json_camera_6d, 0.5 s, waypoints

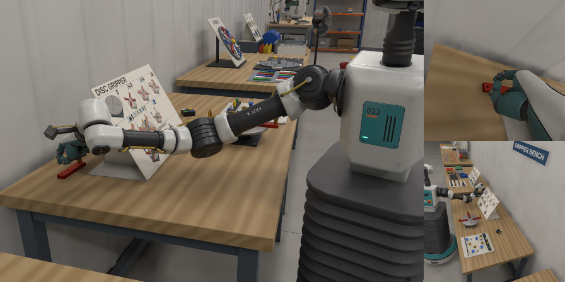R -388 79 1056, -8 90 44, -69 -37 62, 0, tips 33 78 95, 29 110 121, 5 40 64, -10 37 59, -22 37 54. Base. Camera 1327, 1 -93 -36
{"arm": {"position": [-0.388, 0.079, 1.056], "rotation": [-0.715, 0.251, -0.653, -0.694, -0.365, 0.620], "gripper": 0.000, "thumb": [0.033, 0.078, 0.095], "index": [0.029, 0.110, 0.121], "middle": [0.005, 0.040, 0.064], "ring": [-0.010, 0.037, 0.059], "little": [-0.022, 0.037, 0.054]}, "base": [0.000, 0.000, 0.000]}

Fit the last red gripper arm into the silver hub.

{"arm": {"position": [-0.387, 0.097, 1.065], "rotation": [-0.721, 0.240, -0.650, -0.688, -0.361, 0.630], "gripper": 0.000, "thumb": [0.033, 0.078, 0.094], "index": [0.029, 0.110, 0.122], "middle": [0.005, 0.040, 0.065], "ring": [-0.010, 0.038, 0.059], "little": [-0.022, 0.037, 0.054]}, "base": [0.000, 0.000, 0.000]}
